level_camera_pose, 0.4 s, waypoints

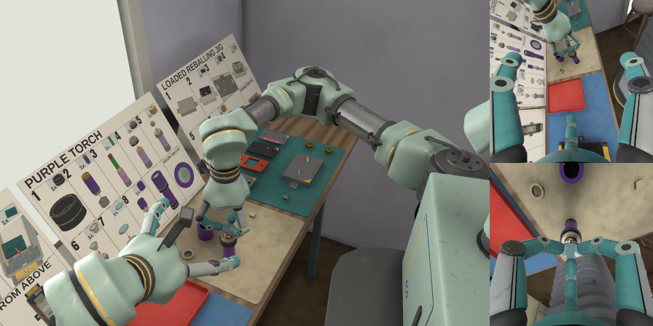R -45 682 660, 0 100 0, 99 0 13, 22, tips 0 -20 132, 16 9 132, -16 9 132. L -103 512 441, 24 60 77, 96 -5 -26, 142, tips 0 82 147, 71 -41 147, -71 -41 147. Camera 794, -1 61 79, 100 1 0
R489671415500600500599500513022t500500500i500500500m500500500 L474628360524560577596495474142t500500500i500500500m500500500

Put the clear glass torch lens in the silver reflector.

R489670415500600500599500513024t500498500i501501500m499501500
